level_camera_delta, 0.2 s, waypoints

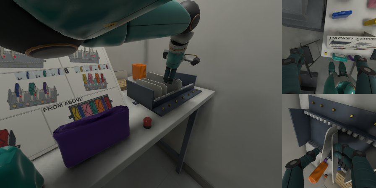R 142 110 446, 11 82 57, -45 55 -71, 37, tips 0 -33 146, 12 21 147, -12 21 147. L -404 -154 73, 0 100 0, 71 0 71, 126, tips 0 75 145, 12 -74 147, -12 -74 147. Base. Head -45 24. Camera 202, 0 41 91, 100 0 0

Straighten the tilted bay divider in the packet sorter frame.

R494507492498501501475t500515497i500489498m500489498 L500500499501500502500 B500500500 E504500
